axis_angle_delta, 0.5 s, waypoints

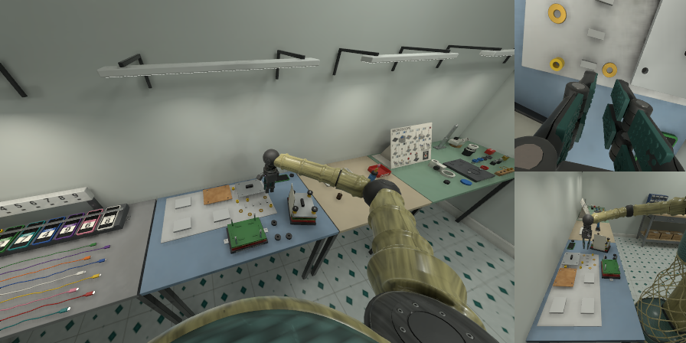R 800 -327 98, 4 0 -100, 100 -5 4, 20. Base. Camera 131 -28 829, 73 -25 -64, -32 -95 0

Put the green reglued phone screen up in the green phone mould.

position: 13.7 -13.7 -4.4; rotation: -0.10 -0.94 -0.33 2.4
base: 0.0 0.0 0.0
